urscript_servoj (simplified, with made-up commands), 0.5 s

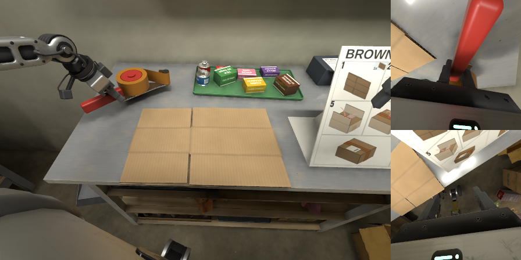R joints 121 47 -105 101 -68 94 52, 431 -215 1072, 0 0 -100, 0 -100 0, 80. L joints 105 83 -122 94 -81 50 160, 456 449 874, 37 -18 -91, 43 90 0, 22. Torso joints 391. Base. Head 22 50. Camera 113 29 1259, 60 24 -77, 37 -93 0
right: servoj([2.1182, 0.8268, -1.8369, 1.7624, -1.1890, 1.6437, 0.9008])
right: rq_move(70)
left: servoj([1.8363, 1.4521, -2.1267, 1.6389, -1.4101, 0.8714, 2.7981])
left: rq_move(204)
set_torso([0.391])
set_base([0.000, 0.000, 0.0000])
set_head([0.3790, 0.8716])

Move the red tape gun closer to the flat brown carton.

right: servoj([2.1174, 0.8273, -1.8371, 1.7615, -1.1884, 1.6436, 0.8996])
left: servoj([1.7289, 1.3591, -2.1516, 1.5430, -1.3511, 0.7358, 2.7627])
left: rq_move(130)
set_base([0.000, 0.000, 0.0003])
